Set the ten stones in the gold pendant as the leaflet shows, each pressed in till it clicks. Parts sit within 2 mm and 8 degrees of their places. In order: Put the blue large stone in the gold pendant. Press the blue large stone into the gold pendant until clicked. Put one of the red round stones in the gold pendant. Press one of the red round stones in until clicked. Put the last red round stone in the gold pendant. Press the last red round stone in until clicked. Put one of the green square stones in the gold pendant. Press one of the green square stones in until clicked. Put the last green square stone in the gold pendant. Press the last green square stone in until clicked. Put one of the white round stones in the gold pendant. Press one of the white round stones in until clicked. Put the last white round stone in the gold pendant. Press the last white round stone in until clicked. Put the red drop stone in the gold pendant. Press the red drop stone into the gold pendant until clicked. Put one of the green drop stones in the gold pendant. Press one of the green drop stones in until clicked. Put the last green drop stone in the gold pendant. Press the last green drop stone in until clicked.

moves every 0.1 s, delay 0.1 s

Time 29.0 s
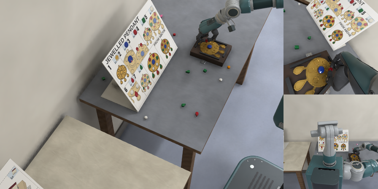C555 R571858580500600500400500497003t518534606i519558608m507545563r490542556l478542551e672787570

hold
hold
R500499498
hold
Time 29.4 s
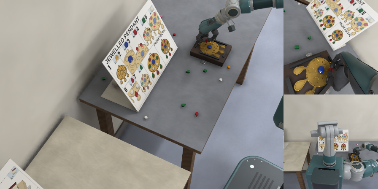C555 R571858580500600500400500497003t517534606i519558608m507545563r490543556l478542551e672787570

hold
R498501499
R497504499
R498505499
R500504499
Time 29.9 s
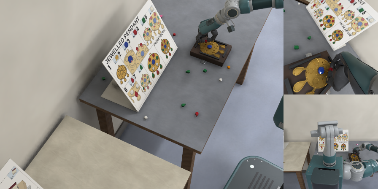C555 R570859580500600500400500497003t517534606i519558608m507545563r490543556l478542551e671788570

R500503498
R500503498
hold
hold
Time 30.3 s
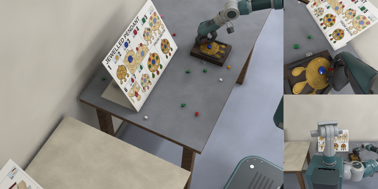C555 R569861580500600500400500497003t517533606i519557608m507545563r490543556l478542551e671788570

hold
hold
hold
Rt500501499i500497498
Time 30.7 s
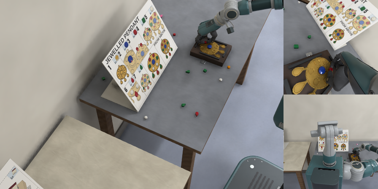C555 R569861580500600500400500497003t517533606i519557608m507545563r490543556l478542551e671788570

R501499499t500500501i500499500
R501495499t500499500i500501500
R500492499t500498500i500502500
R500492499t500497499i500502499
